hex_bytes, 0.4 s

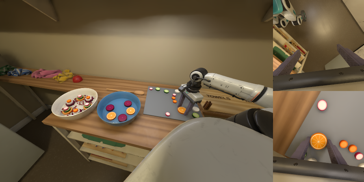R 311 473 406, 0 100 0, -23 0 97, 58. L -487 110 -221, 0 100 0, -73 0 -68, 128. Base. Head -43 38. Camera 1346, 0 61 79, 100 0 0

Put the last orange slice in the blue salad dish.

9758A35D98008019518F0800800800800800800000800800800800800
